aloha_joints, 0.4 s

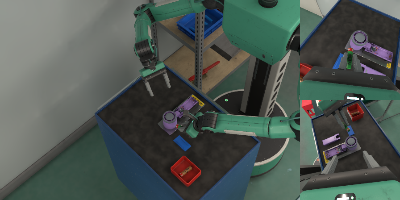R joints 36 55 -28 119 -95 79 -22, 536 -229 1135, 24 58 -78, 93 -38 0, 80. L joints 92 26 -111 97 -77 31 -20, 599 -50 1058, 10 -64 -76, -99 -14 -1, 17. Torso joints 775. Camera 1341 544 2788, -37 -39 -84, -63 77 -8
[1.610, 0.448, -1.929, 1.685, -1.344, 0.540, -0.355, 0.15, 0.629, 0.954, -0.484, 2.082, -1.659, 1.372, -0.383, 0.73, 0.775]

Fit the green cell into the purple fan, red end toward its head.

[1.812, 0.360, -2.131, 1.869, -1.929, 0.408, 0.620, 0.00, 0.630, 0.951, -0.486, 2.081, -1.662, 1.373, -0.382, 0.73, 0.775]
